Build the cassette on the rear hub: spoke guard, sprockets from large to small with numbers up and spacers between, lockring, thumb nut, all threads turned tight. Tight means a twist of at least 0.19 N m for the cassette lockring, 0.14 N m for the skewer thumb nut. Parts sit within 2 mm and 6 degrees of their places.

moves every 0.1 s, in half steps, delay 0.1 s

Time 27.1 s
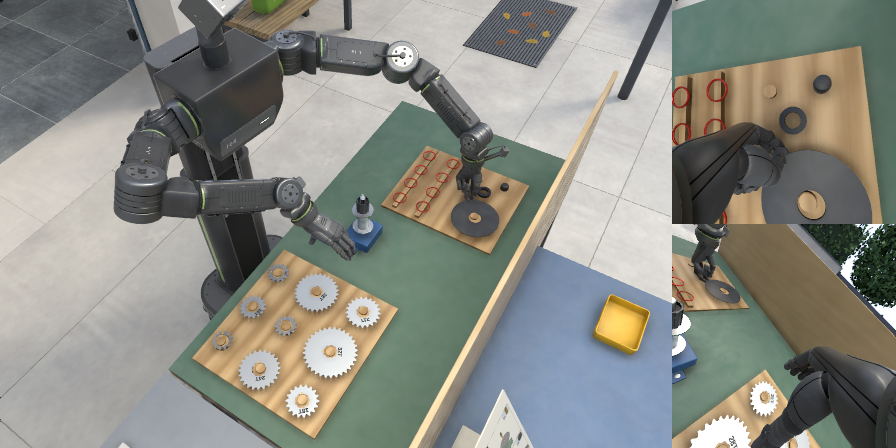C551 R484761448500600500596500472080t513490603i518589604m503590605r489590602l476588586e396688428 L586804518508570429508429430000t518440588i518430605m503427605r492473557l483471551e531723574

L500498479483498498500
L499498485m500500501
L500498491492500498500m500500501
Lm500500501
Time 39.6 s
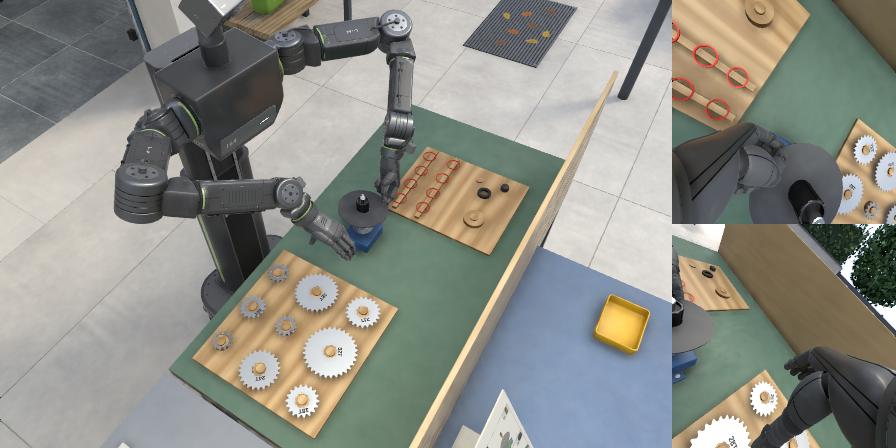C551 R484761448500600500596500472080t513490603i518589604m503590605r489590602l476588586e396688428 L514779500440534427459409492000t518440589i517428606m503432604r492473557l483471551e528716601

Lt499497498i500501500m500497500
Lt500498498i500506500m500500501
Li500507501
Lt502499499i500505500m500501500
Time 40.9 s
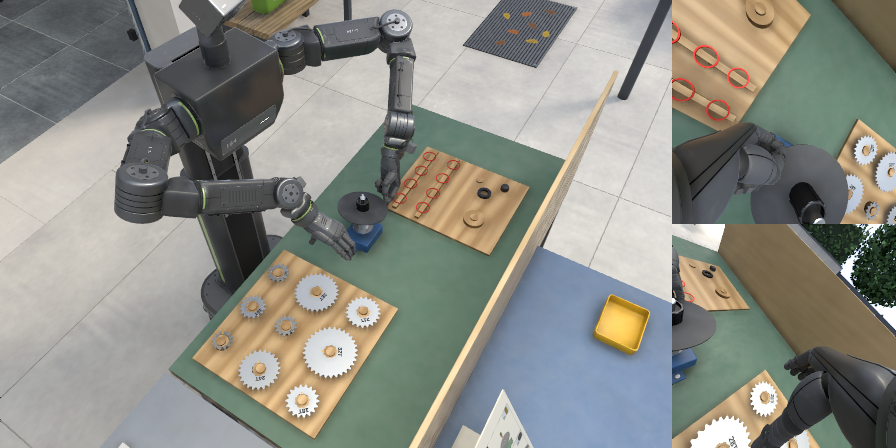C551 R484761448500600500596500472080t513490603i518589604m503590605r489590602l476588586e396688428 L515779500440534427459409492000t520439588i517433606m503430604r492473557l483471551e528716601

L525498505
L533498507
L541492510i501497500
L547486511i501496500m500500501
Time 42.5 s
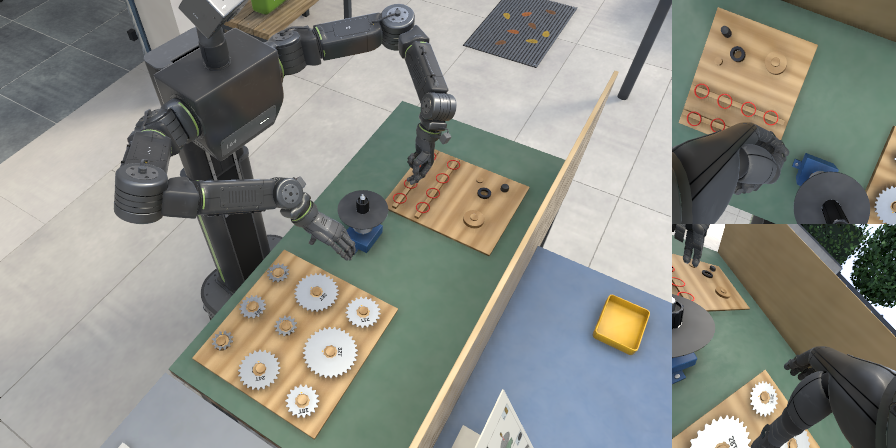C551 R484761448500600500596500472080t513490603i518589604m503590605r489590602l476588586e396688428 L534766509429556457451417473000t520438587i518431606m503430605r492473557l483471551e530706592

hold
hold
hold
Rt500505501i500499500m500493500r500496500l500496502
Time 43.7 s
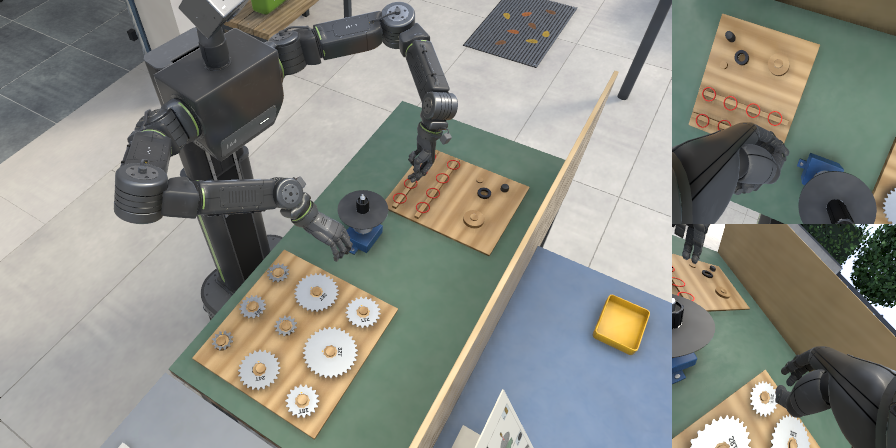C551 R484761448500600500596500472005t518555592i518577607m503570605r488555601l474557593e396688428 L535765509429557459450418472000t520438587i518431606m503430605r492473557l483471551e530706592

Rt502508493i500496500r502488496l504489498
Ri500496500r502488495l504490497
Rt500501499i500496500r501489494l504490497
Ri500497499r501489493l504490496
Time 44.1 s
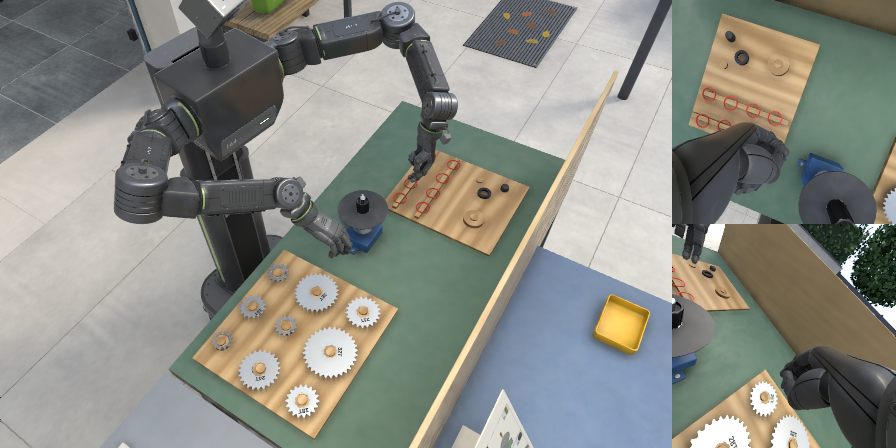C551 R484761448500600500596500472000t519560588i518572606m503570605r490540594l479543590e396688428 L535765509429557459450418472000t520438587i518431606m503430605r492473557l483471551e530706592

Ri500497499r501490493l504491495
Ri500497499r502492493l501497498
Rr501492492l504493495
Rr501492491l504492494
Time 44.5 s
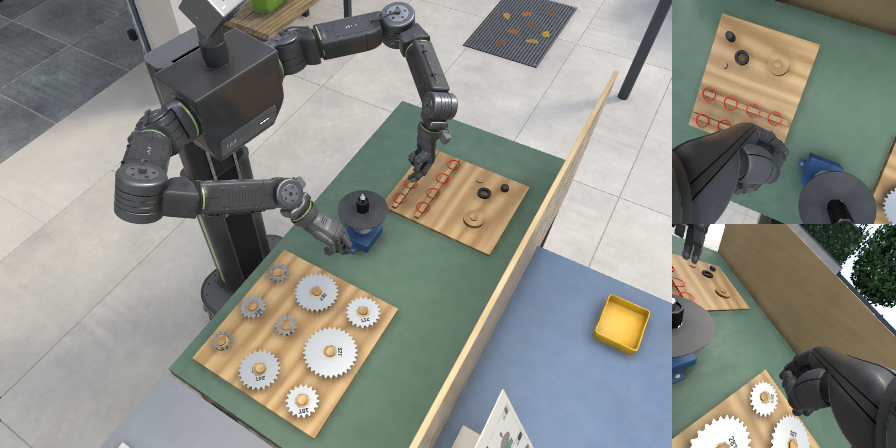C551 R484761448500600500596500472000t519560588i518569605m503570605r492529585l482534584e396688428 L535765509429557459450418472000t520438587i518431606m503430605r492473557l483471551e530706592

Rr501493491l504492493
Rr501494491l504495494
Rr501497493l502496495
Rr500498494l502497496
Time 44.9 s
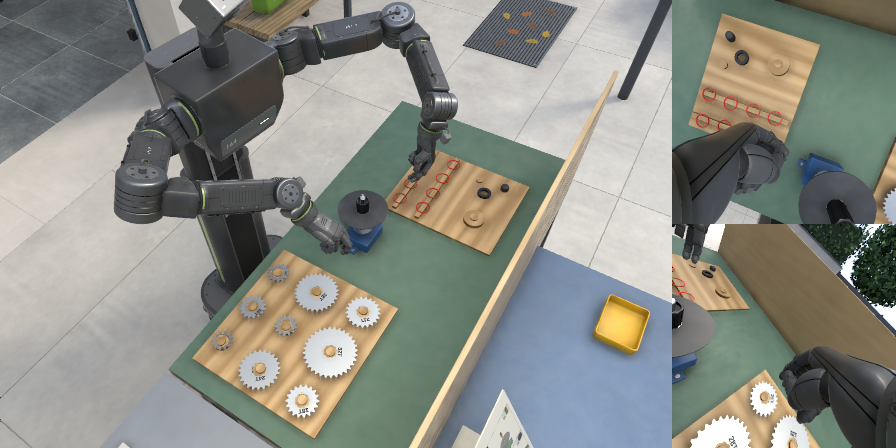C551 R484761448500600500596500472000t519561588i518569605m503570605r493522575l484527578e396688428 L535765509429557459450418472000t520438587i518431606m503430605r492473557l483471551e530706592

Rr500500495l502498496
Rr500500496l502499496
Rr500501496
Rr500501496l502500497
Rr500501496l502500496
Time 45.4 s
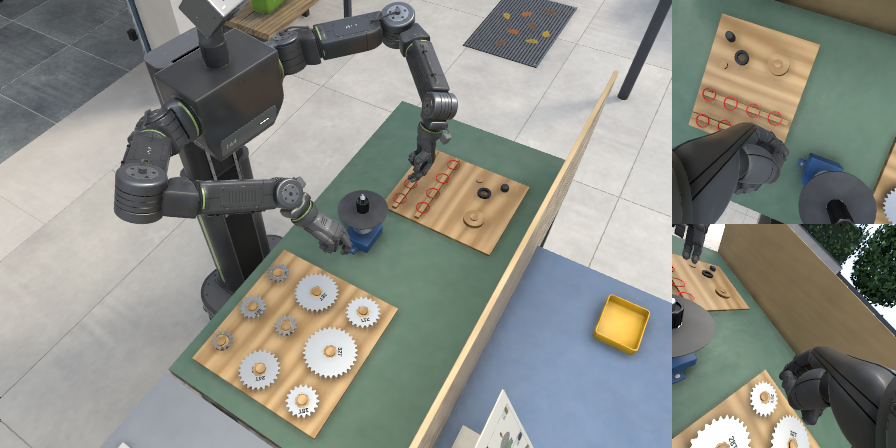C551 R484761448500600500596500472000t519560588i518569605m503570605r493523564l485525570e396688428 L535765509429557459450418472000t520438587i518431606m503430605r492473557l483471551e530706592

Rr499501496
Rr499501497l502500496
Rr499502497l502500496
R497498499r500502497l502500496
R500500487505512502500r500502497l502500496
R501502456520542503500r500502497l501500496
R502506410539586504500r499502497l501500496
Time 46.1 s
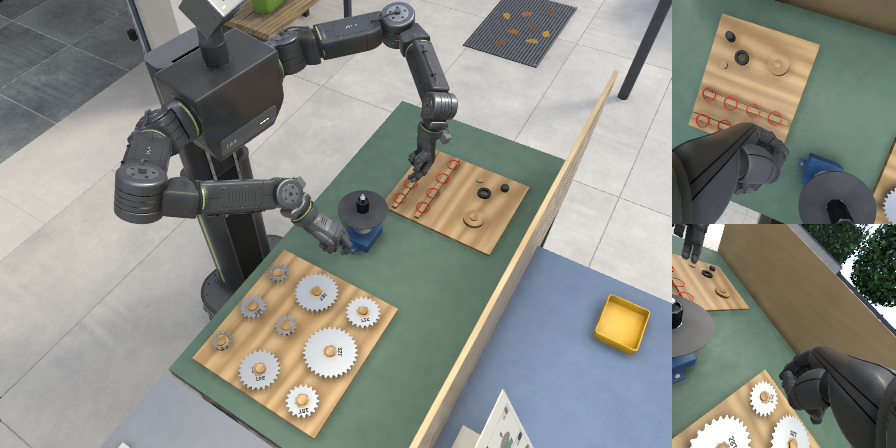C551 R484761447500600502595501469000t519560588i518569605m503570605r493526559l485524565e396688428 L535765509429557459450418472000t520438587i518431606m503430605r492473557l483471551e530706592

R494512362559634505500l501500496
R479518325576678507500l501501496e486554482
R454524304590708507500
R429530304592720507500l501501497
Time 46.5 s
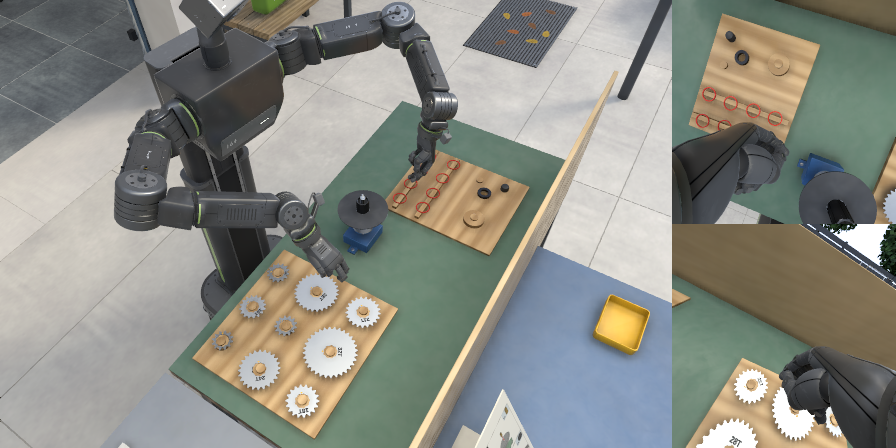C551 R484763427509594532551523417000t519560588i518569605m503570605r492527557l485525560e394695426 L535765509429557459450418472000t520438587i518431606m503430605r492473557l483471551e530706592

R410530323591716508500l501501497
R404528354581692511500l501501497
R416522393566654510500l501501497
R438514431545606508500l501501497
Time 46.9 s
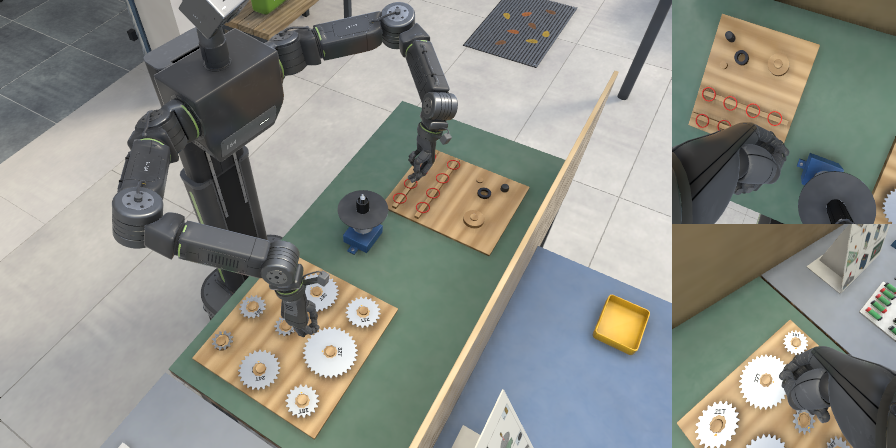C551 R472767400551576540455564437000t519560588i518569605m503570605r492527557l484526557e390703424 L535765509429557459450418472000t520438587i518431606m503430605r492473557l483471551e529706592

R463506465525560505500l501501497
R481502485l501502497
Rl501502497
Rl500502497
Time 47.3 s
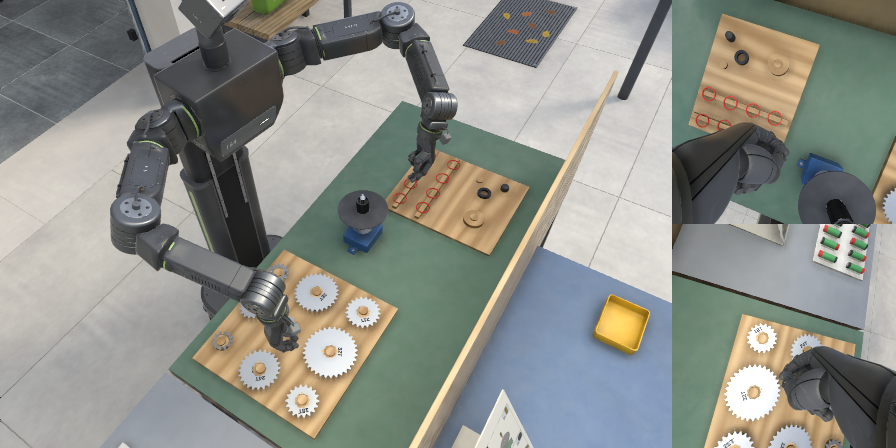C551 R467768393562572532436570467000t519560588i518569605m503570605r492528556l484527554e389705423 L535765509429557459450418472000t520438587i518431606m503430605r492473557l483471551e530706592

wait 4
R499498503
hold
hold
R499512503
R499526503
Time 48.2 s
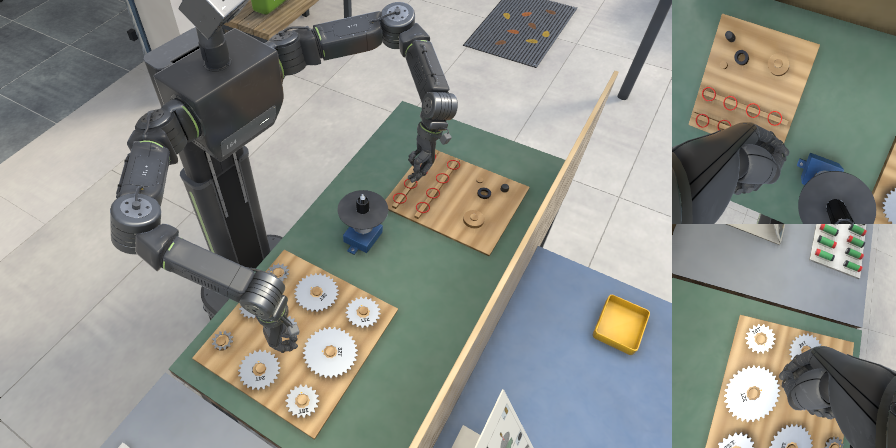C551 R467768393562572531436570468000t519560588i518569605m503570605r492527557l483528551e389705423 L535765509429557459450418472000t520438587i518431606m503430605r492473557l483471551e530706592

R499548503
R497568504
R496590502
R496604502
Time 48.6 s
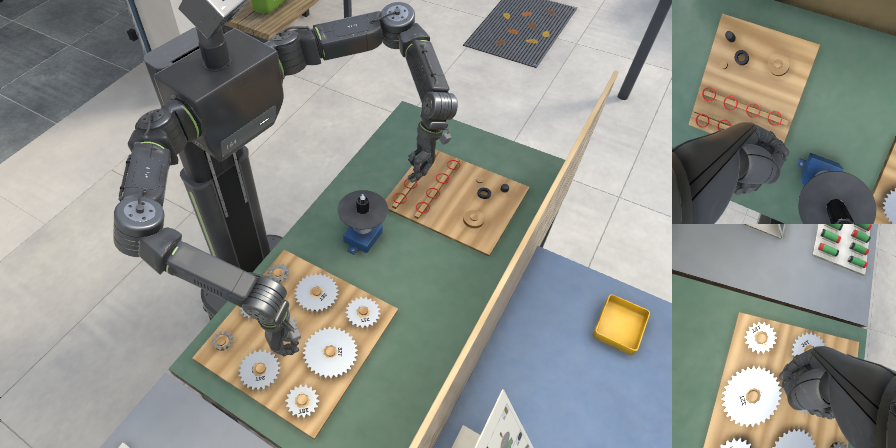C551 R467776393562572532436570468000t519560588i518569605m503570605r492527557l483528551e391709423 L535765509429557459450418472000t520438587i518431606m503430605r492473557l483471551e530706592

R496604502
R499596503
R499576503
R499558503
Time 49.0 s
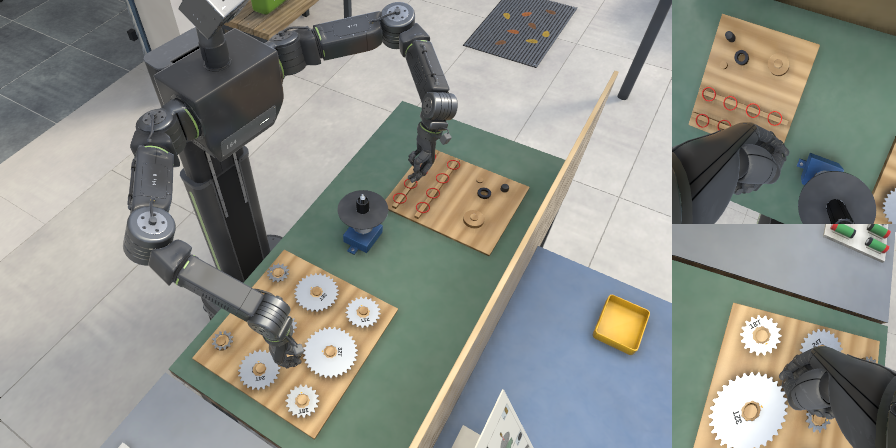C551 R467793393562572532436570468000t519560588i518569605m503570605r492527557l483528551e394717423 L535765509429557459450418472000t520438587i518431606m503430605r492473557l483471551e530706592

R497534504
hold
hold
hold
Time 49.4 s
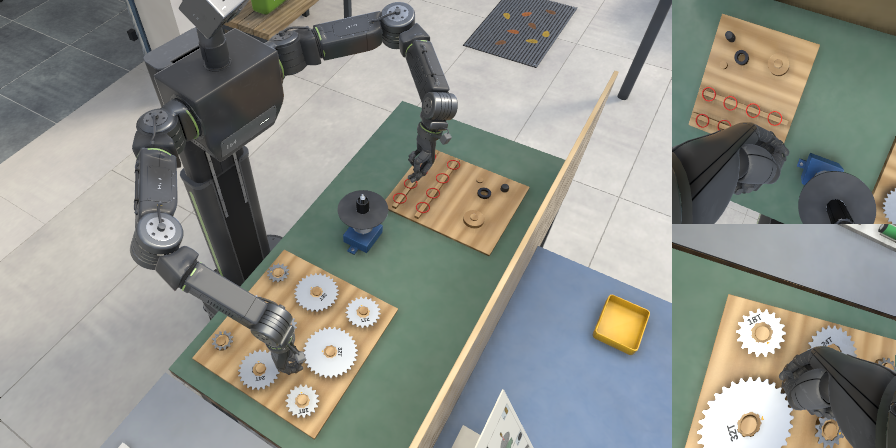C551 R467798393562572531436570468000t519560588i518569605m503570605r492527557l483528551e395719424 L535765509429557459450418472000t520438587i518431606m503430605r492473557l483471551e529706592

R498500501
hold
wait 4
R502508504
R505516504
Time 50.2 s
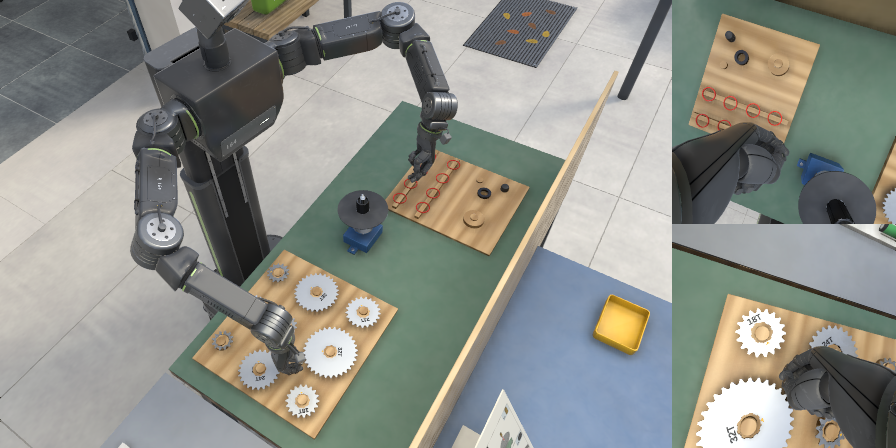C551 R467799393562572531436570468000t519560588i518569605m503570605r492527557l483528551e395720424 L535765509429557459450418472000t520438587i518431606m503430605r492473557l483471551e530706592

R507526505
R509528504
R507528505
R502524504
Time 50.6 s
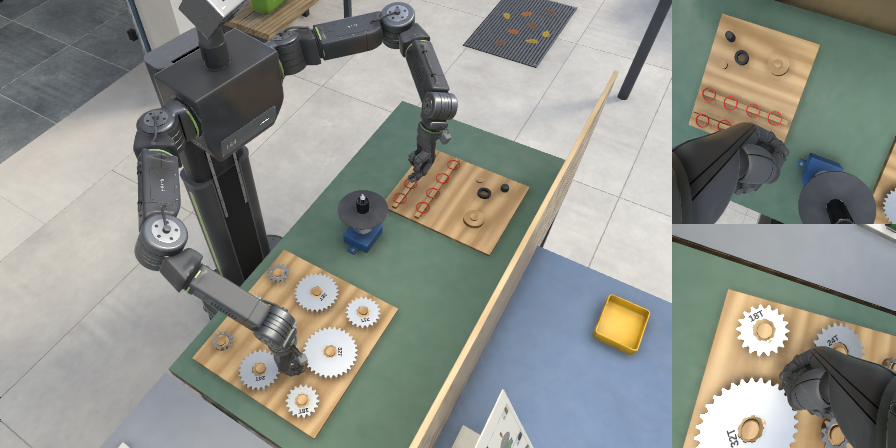C551 R468803394562572532436570468000t519560588i518569605m503570605r492527557l483528551e398722424 L535765509429557459450418472000t520438587i518431606m503430605r492473557l483471551e530706592

R499516503
hold
Rm500503501
R500504504500500500500m500505501
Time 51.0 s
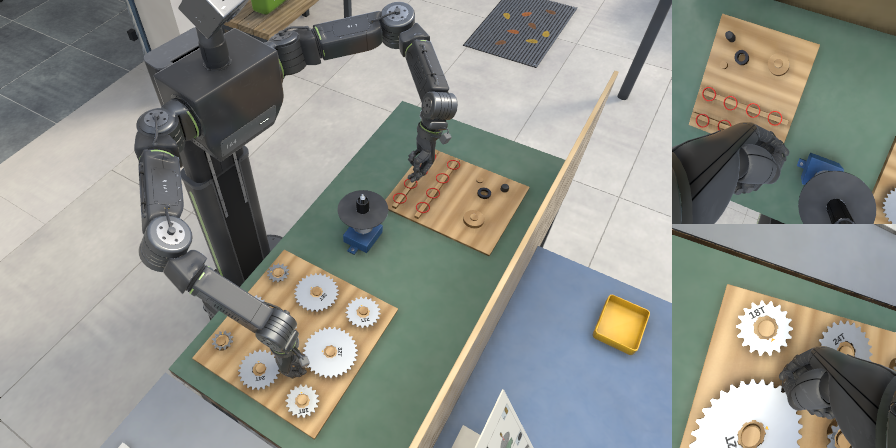C551 R468805394562572531436569467000t519560588i518568605m504567605r492527557l483528551e399723425 L534765509429557459450418472000t520438587i518431606m503430605r492473557l483471551e530706592

Rm499508502
Ri499501501m499510502
R502504504i500501500m498511501
R507502505m498511500
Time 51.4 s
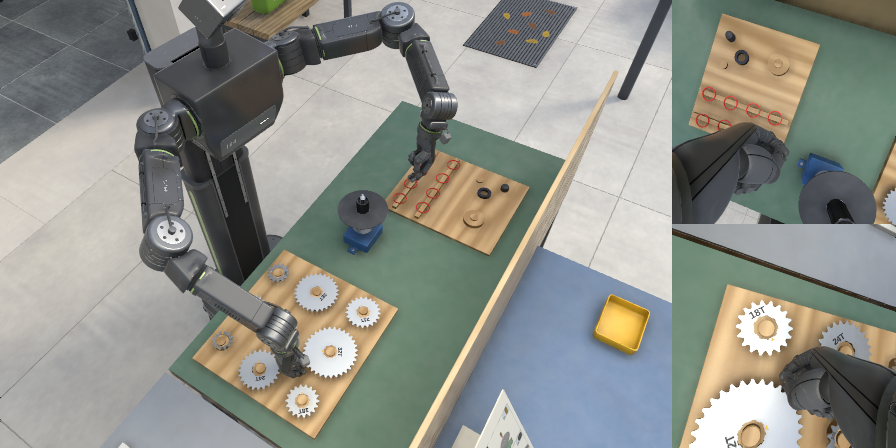C551 R469805394561573531435569467000t519560588i517569606m503569606r492527557l483528551e399723425 L535765509429557459450418472000t520438587i518431606m503430605r492473557l483471551e530706592

R515498510i500500499m498511499
R518498513
R522500516503500496500m499507500
R525502516504500491500m500502501
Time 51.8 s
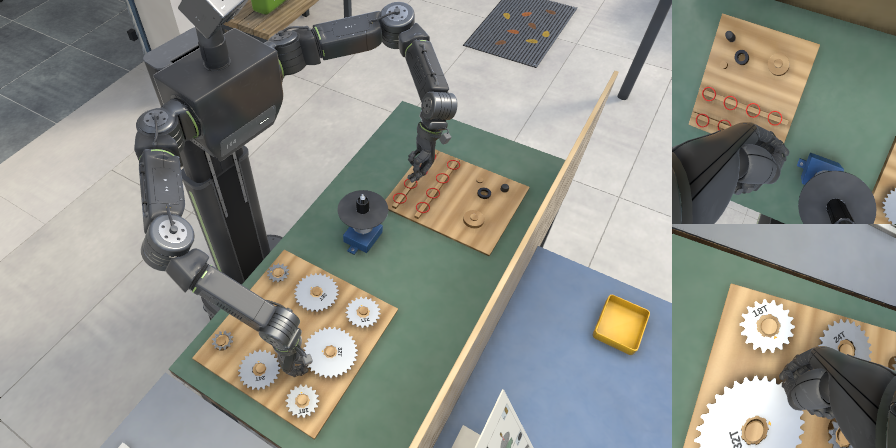C551 R471804395561572531435569467000t519560588i518569605m502575604r492527557l483528551e401723425 L535765509429557459450418472000t520438587i518431606m503430605r492473557l483471551e530706592

R525500516507500487500i500499501m501499502
R524500515508500485500i500498501
R520498512508500485500m501500501
R514498509i500497501
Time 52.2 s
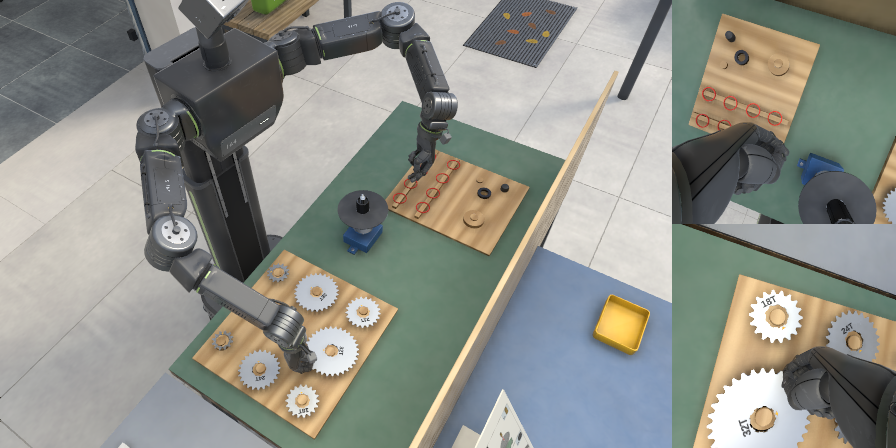C551 R475804397565568533439573469000t519560588i518569606m503572606r492527557l483528551e401724425 L535765509429557459450418472000t520438587i518431606m503430605r492473557l483471551e530706592

R508500507i500496500m500500501
Rt500499501i500494500
Rt500498502i500493499
R504500507501500497500m501500501
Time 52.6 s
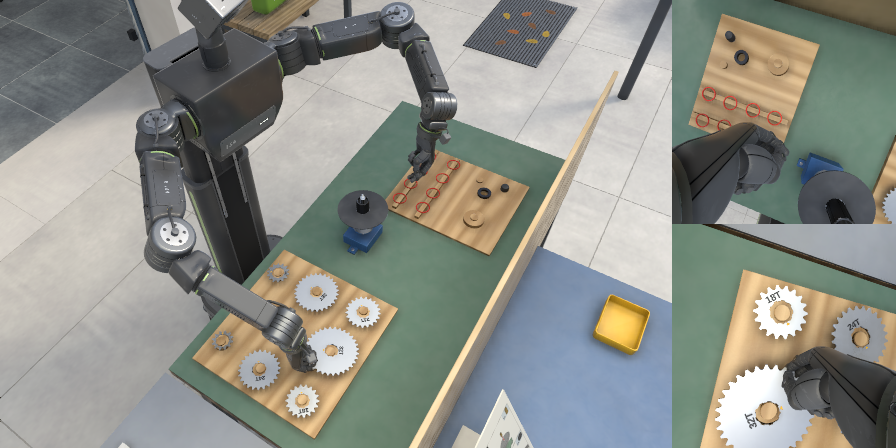C551 R475804397568565534442576471000t519560588i518570606m503571607r492527557l483528551e401725425 L534765509429557459450418472000t520438587i518431606m503430605r492473557l483471551e530706592

Rt500500502i499494499
Rt500502501i499493499
Rt500503500i499490500m500497499
Rt500502500m499491498
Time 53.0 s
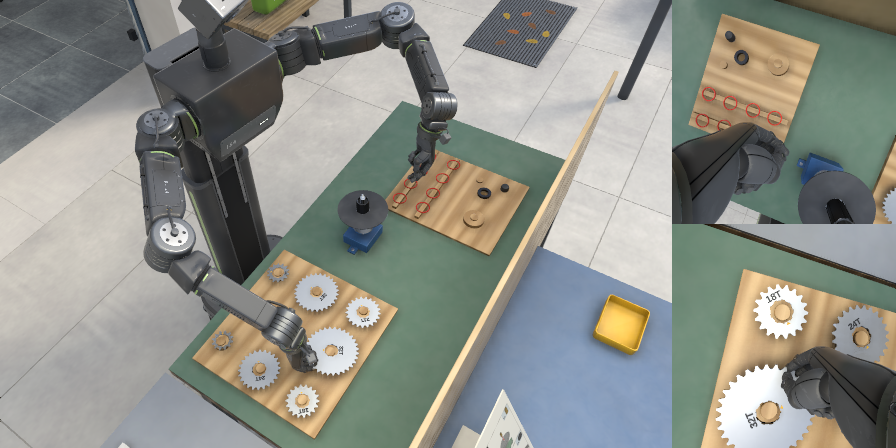C551 R475804397568565534442576471000t519560590i518570605m504569607r492527557l483528551e400725425 L534765509429557459450418472000t520438587i518431606m503430605r492473557l483471551e530706592

Rt499501500
Rt500500499
hold
hold
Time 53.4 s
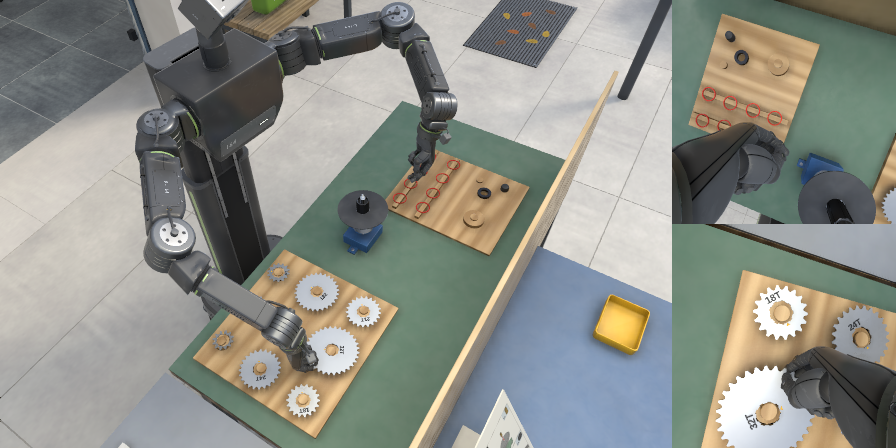C551 R476804397568565534442576471000t518558591i518568606m503564606r492527557l483528551e400725425 L534765509429557459450418472000t520438587i518431606m503430605r492473557l483471551e530706592

Ri500492499m500498499
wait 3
R501498506503500496500
R500496504504500491500
R497494504508500485500
R494492501511500478500
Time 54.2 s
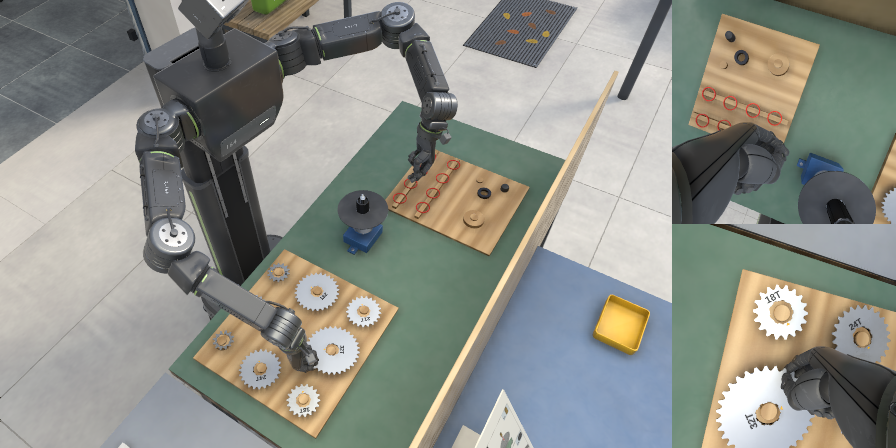C551 R476803397570562535444578472000t518558591i518567605m503564606r492527557l483528551e399726425 L535765509429557459450418472000t520438587i518431606m503430605r492473557l483471551e530706592

R494492501513500473500
R491490500514500472500
R494482501512500476500i500494500
R494472501508500482500i500494500
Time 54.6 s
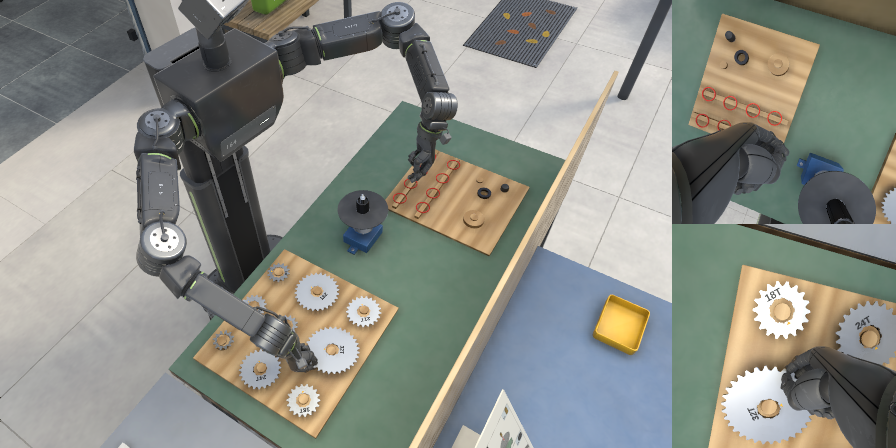C551 R475802397577550539455587478000t518558591i518564605m503565606r492527557l483528551e393728424 L535765509429557459450418472000t520438587i518431606m503430605r492473557l483471551e529706592

R496464500t500502498i500493499
R496462500
R498470501i499492499
Rt500503497
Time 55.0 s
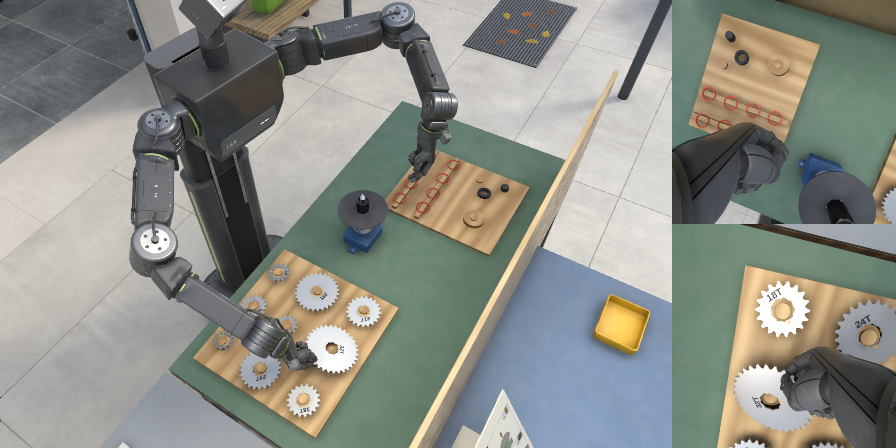C551 R475797397580544540460590480000t518556592i518565605m503565606r492527557l483528551e390727424 L535765509429557459450418472000t520438587i518431606m503430605r492473557l483471551e529706592

hold
hold
hold
R498490517501502497500
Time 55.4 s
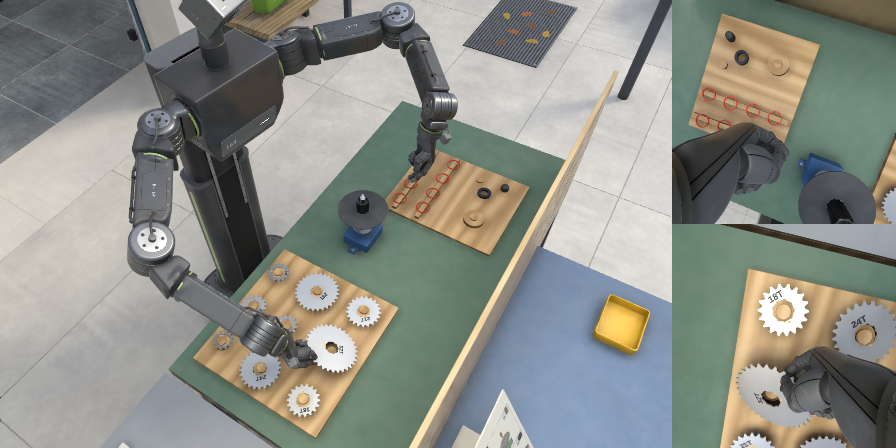C551 R475796397580544540460590480000t518556592i517565606m503565606r492527557l483528551e390727424 L535765509429557459450418472000t520438587i518431606m503430605r492473557l483471551e530706592

R502480533502506495500
R503466557500512491500
R509454581500516487500
R510442604500520484500e450454495
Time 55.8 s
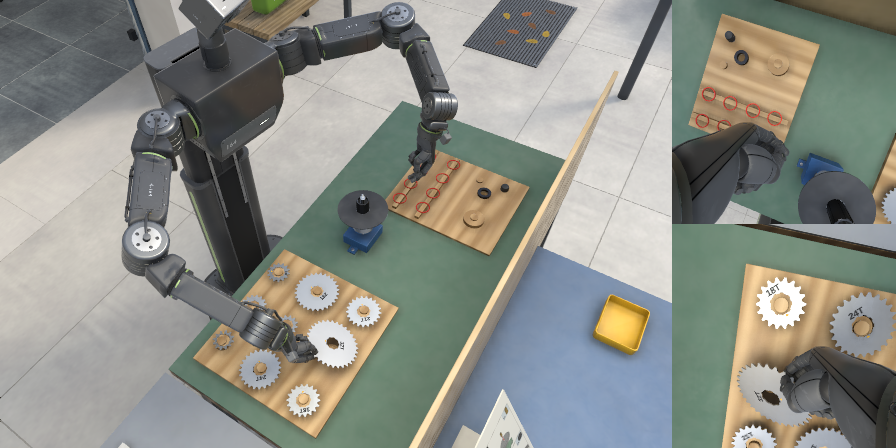C551 R476793402583542537462591481000t518555592i517565606m503565606r492527557l483528551e384723423 L535765509429557459450418472000t520438587i518431606m503430605r492473557l483471551e529706592

R514432620501522481500
R514428628502524478500
R514426633504524478500
R514426636504524478500
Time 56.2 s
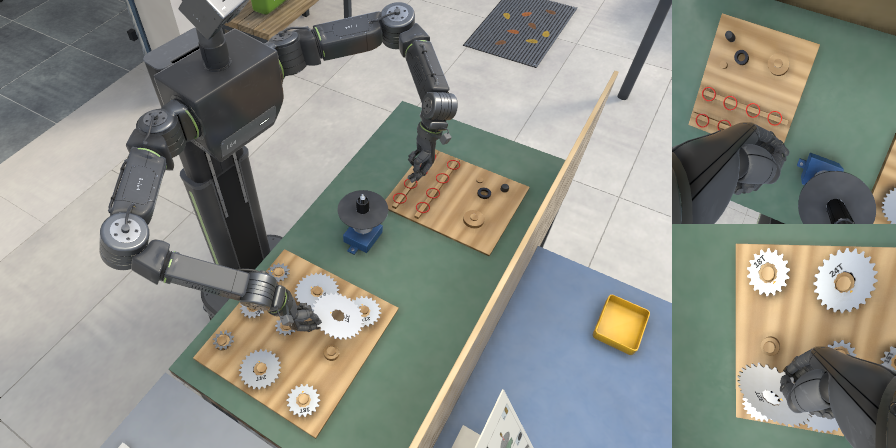C551 R478783419591534525469594485000t518555592i517565606m503565606r492527557l483528551e377715423 L535765509429557459450418472000t520438587i518431606m503430605r492473557l483471551e530706592

R514426637504524478500
R516426636504526478500
R517426634504526478500
R517426634501526477500
